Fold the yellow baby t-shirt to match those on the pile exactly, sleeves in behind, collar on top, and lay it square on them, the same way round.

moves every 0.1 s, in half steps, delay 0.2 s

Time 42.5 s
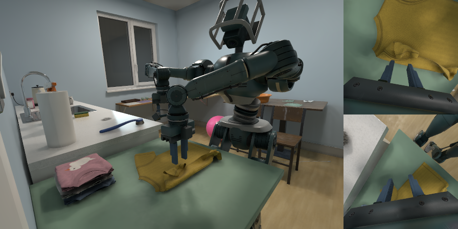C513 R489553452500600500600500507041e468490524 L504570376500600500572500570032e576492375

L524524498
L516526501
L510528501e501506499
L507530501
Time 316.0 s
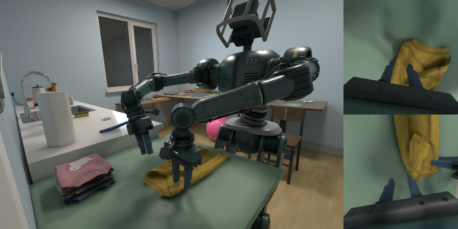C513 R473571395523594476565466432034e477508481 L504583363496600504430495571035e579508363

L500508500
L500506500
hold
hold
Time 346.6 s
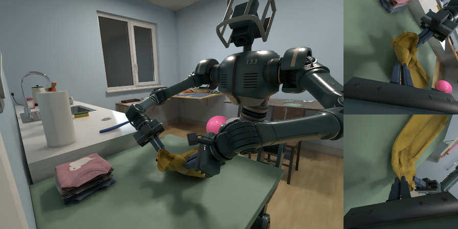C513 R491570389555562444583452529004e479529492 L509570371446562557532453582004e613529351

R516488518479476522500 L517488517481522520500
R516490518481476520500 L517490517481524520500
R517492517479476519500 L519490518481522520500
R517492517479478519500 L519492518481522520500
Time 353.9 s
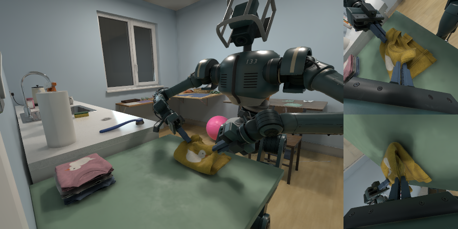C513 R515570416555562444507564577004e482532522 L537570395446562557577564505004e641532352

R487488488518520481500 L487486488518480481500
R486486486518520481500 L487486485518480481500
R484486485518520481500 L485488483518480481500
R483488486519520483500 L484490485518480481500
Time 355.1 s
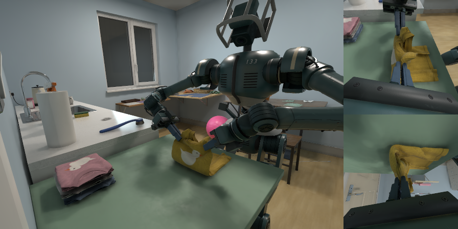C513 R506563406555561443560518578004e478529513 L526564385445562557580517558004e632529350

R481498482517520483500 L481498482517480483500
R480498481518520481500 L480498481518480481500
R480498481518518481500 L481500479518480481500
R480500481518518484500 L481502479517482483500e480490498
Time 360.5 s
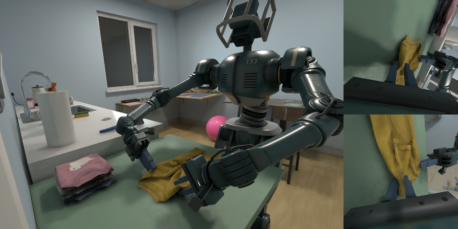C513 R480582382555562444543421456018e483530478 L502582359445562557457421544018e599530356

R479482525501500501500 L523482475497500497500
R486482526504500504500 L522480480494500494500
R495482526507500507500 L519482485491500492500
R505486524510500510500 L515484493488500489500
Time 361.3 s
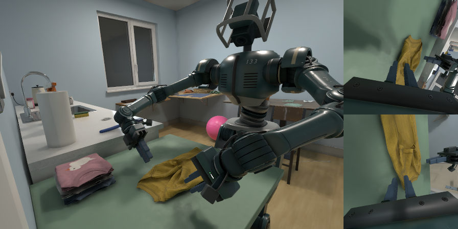C513 R476576392550569448548428450018e478525488 L510576352450570551451429550018e606524351

R513488529512500511500e488470527 L513488498488502486500
R515488531512500511500 L513488498488500486500
R516488532513500512500 L514488500487500488500
R518488534513500512500 L514488500487500488500
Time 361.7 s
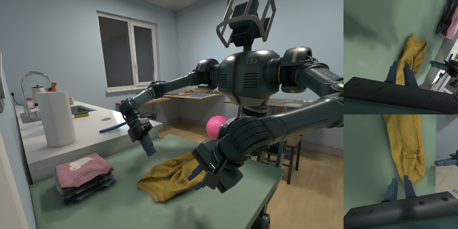C513 R478573397544578455554437444018e476519494 L512573351457579544445438557018e607519350

R519488535513500512500 L514490502487500488500
R521490536512500511516 L511490505487500488516
R524490536512500511500 L513490507487500488500
R528492538513500512500 L513492510487500488500
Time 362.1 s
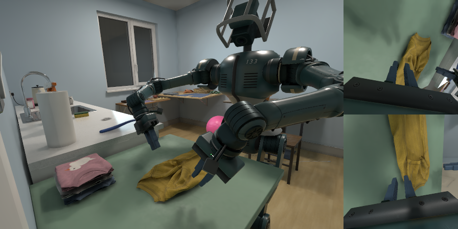C513 R482570404536585462559447439018e474514499 L515571351465586537440449562018e607514348

R529492539513500512500 L514494511487500488500
R531492540514500511500e498478517 L514494514487500488500
R532494542513500510500e498476517 L516494515487500488500
R536494540512500511500 L516496518487500488500
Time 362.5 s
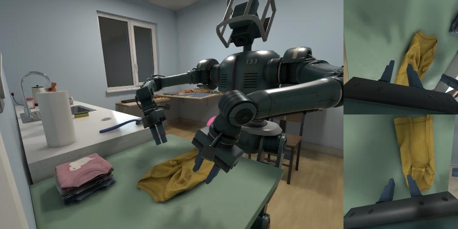C513 R487568412528591469563458435034e473510504 L518569353472592528436461566034e607509348

R535496539512500511500 L515498517490500488500e497478500
R532496533510500510500 L512496517490500490500
R526498528507500507500 L510498515493500493500
R520498519506500506500 L509498514494502494500
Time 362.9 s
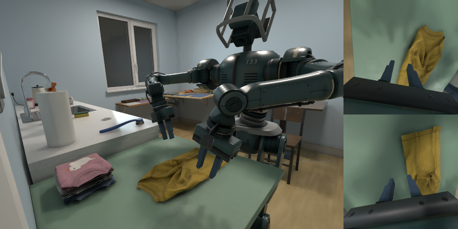C513 R494567420521595477566469432034e473506507 L521568356481596520433472569034e606505348

R514500514 L506502508497500494500
R509500508504498501500 L503500506497500497500
R503500506 L500500503499500499500
R503500500500500500500
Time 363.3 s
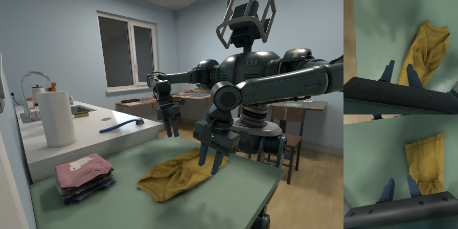C513 R499567425517597481567475430034e473505508 L523568359485598515432479570034e606503348

hold
R500500500
R500500500
R500500497501496501500
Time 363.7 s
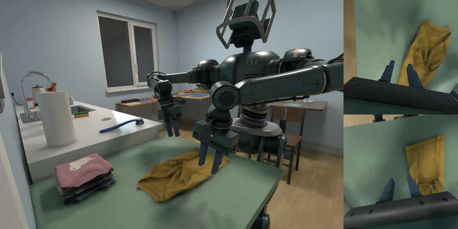C513 R499567425517597482567476430034e473505508 L523568359486598515432480571034e605503348

R501500493501492501500
R502500486502486504500
R504502479504480507500
R505502472504472510500
R506502464506466511500
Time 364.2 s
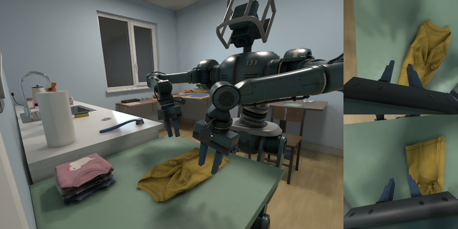C513 R500567424516597484571477434034e473505506 L523568359486598515432479571034e605503348

R505502463506464511500
R505502463506464511500
R503502462506464511500
R503504462505464513500
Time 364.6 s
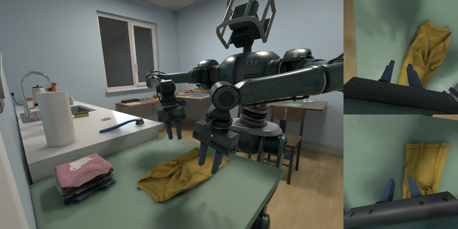C513 R501567417512599491586485451034e473505494 L523568359486598515432480571034e605503348

R503504462505464513500
R502504463506462511500e517490444
R503504462504462510500e517488450
R503506462503462506500
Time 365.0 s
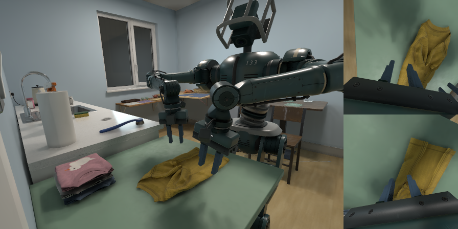C513 R501568409505600497597495475034e476504482 L523568359486598515432480571034e605503348

R503510462500462503500
R503516462500462500500
R505518463500462500500
R505520463500462500500
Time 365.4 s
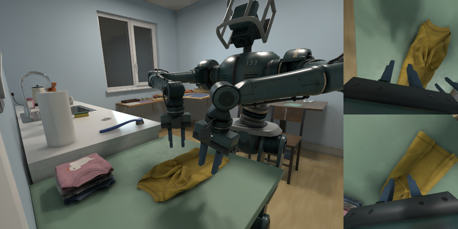C513 R502569401500600500600500503034e480503472 L523568359486598515432479571034e605503348

R503518467499466501500
R502516474497474500500
R500510483499482499500
R500506489500490500500
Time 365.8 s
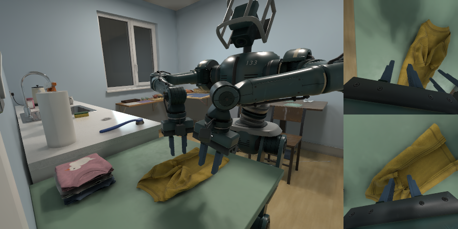C513 R503573394500600501596500529034e483506465 L523568359486598515432479571034e605503348

R500504494
hold
R500500500500500500500
hold
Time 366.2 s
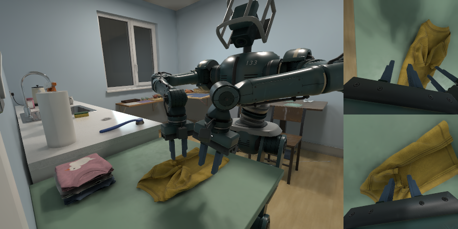C513 R503575391500600500593500538034e485507463 L523568359486598515432479571034e605503348

R500500500
R499502499
R499504499
R498508496
R500510494
R498510493
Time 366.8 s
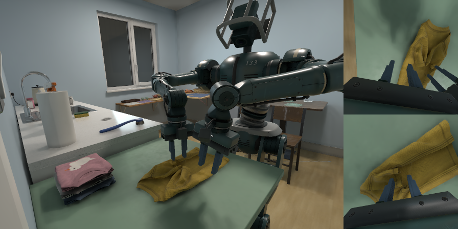C513 R503575391500600500593500538034e485508463 L523568359486598515432479571034e605503348

R500510494
R498510496
R498510496
R499512499
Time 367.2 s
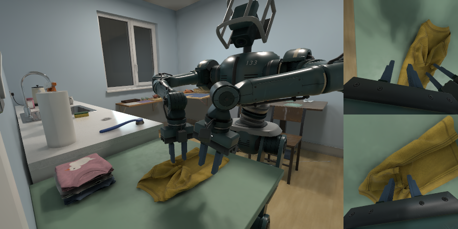C513 R502577390500600500593500538034e486509462 L523568359486598515432479571034e605503348

R500512500
R500512500
R500512500
R500512500
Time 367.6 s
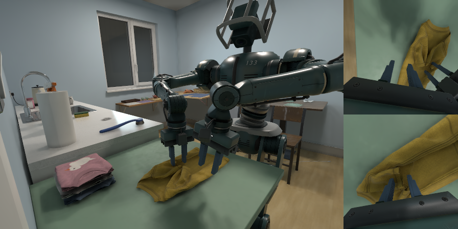C513 R502580389500600500593500538034e486510461 L523568359486598515432479571034e605503348

R499512499
R499512499
R500512500e501500499
R503510500e501498499
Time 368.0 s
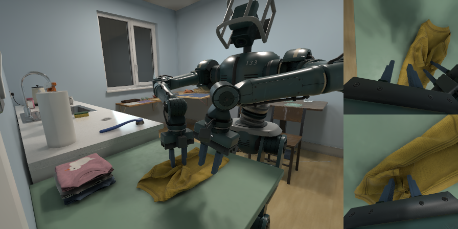C513 R502582389500600500593500538034e487512461 L523568359486598515432479571034e605503348

R501506499
R500504500
hold
hold
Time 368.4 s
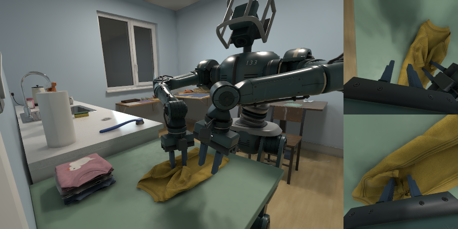C513 R502584389500600500593500538034e487512461 L523568359486598515432479571034e605503348

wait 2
R499500499499500499496
R497500497499500499492
R496500499
R496500499500500500496
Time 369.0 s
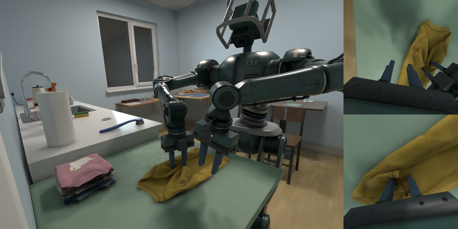C513 R502584389500600500593500538034e487512461 L523568359486598515432479571034e605503348

hold
R496500499500500500496
R496500499
R496500499500500500496
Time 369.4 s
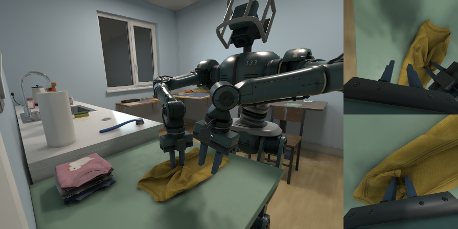C513 R501584389501600500593500538022e487512461 L523568359486598515432479571034e605503348

R497500497
R497500497500500500496
R496500499
R496502499500500500495
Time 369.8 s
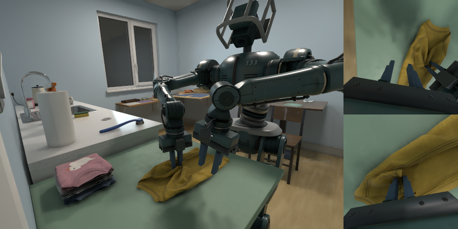C513 R500584389501600500593500538014e487512461 L523568359486598515432479571034e605503348

R496502499500500500495
R494500497
hold
hold
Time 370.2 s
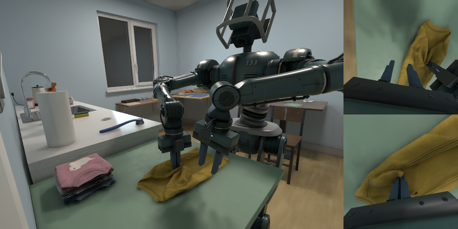C513 R500584388501600500593500538003e487512461 L523568359486598515432479571034e605503348

hold
R500498500
R499494501501504499500
R496486502501508496500
R493478502503510494500
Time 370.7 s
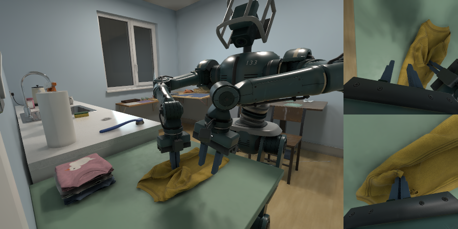C513 R499584388501600500593500538003e487512461 L523568359486598515432479571034e605503348

R492472503504514493500
R490470504503518491500
R487470507503520489500
R486472506501520487500
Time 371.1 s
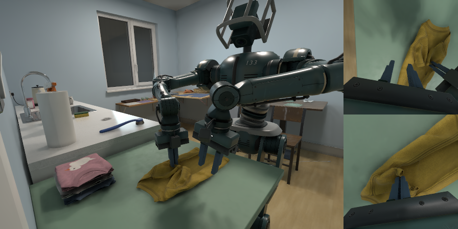C513 R498580388504600501595495531003e487511461 L523568359486598515432479571034e605503348

R486476506501522487500
R487478507501522487500
R487480507503522489500
R487480507501522487500
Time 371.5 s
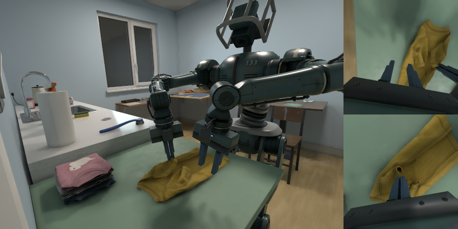C513 R495574390513599501598487516003e485510464 L523568359486598515432479571034e605503348

R489482506501522487500
R487486507501522487500e492496512
R489488506501522487500e492496517
R490488504498522487500e490498516
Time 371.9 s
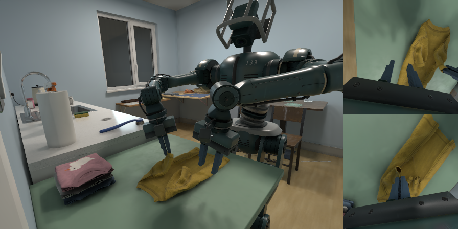C513 R493570391522598499598478500003e483509467 L523568359486598515432479571034e605503348

R490488504497522486500
R490488504497520486500
R490490507497520486500
R492488506497520486500
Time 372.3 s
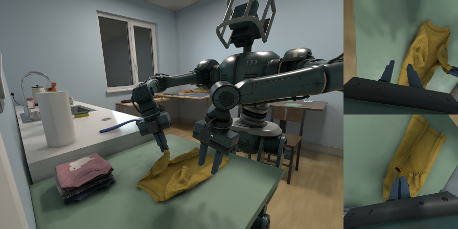C513 R490568392531595494594469485003e481509470 L523568359486598515432479570034e605503348

R492490506495520487500
R493492504497520489500
R493496504498516490500
R496498504497512492500
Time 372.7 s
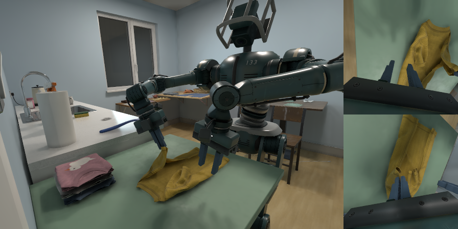C513 R489565394538591487587459473003e479511475 L523568359486598515432479571034e605503348

R496498502497508494500
R499498501500504497500
R500500500501502499500
hold
